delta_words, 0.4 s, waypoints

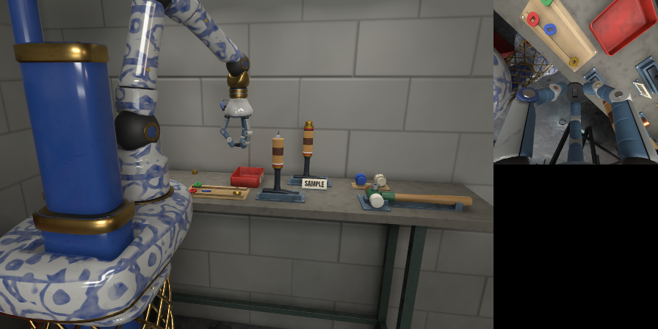R -26 236 1060, 0 100 0, 99 0 13, 28, tips 0 -23 146, 18 10 146, -20 11 146. Base. Camera 431, 0 28 96, 100 1 0

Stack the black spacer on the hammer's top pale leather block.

R right 40 up 40 ccw 18 close 15t500504499i496496498m505498498 B500500500
